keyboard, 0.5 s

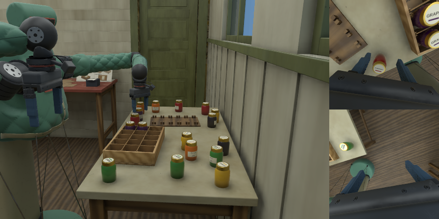R -313 212 727, 0 100 0, -14 0 -99, 110. L -134 407 1522, 0 100 0, -73 0 -68, 70. Base. Camera 526, 0 26 97, 100 0 0

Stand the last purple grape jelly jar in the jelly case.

L> a18 w113
